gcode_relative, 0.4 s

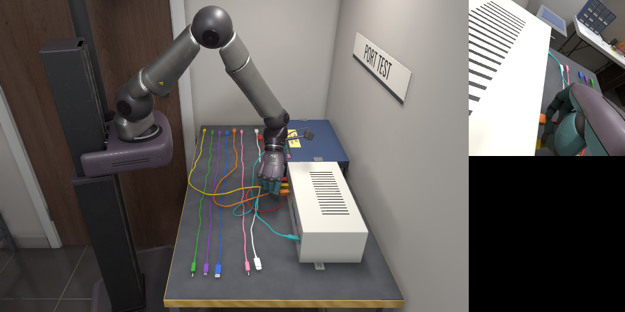R 440 -236 48, 4 -6 -100, -48 -87 3, 0, tips 14 40 105, 19 52 107, 7 45 63, -10 43 56, -22 42 51. Base. Camera 105 -1018 710, 21 82 -52, 97 -26 -1

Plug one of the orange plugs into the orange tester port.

G91 G1 X1.7 Y-1.0 Z0.5
M100 (thumb) -1.7 -6.5 7.2
M100 (index) -2.0 5.2 7.4
M100 (ring) -0.6 0.0 1.0
M100 (little) 0.0 -0.2 1.2
M100 (base) -0.3 0.0 0.0
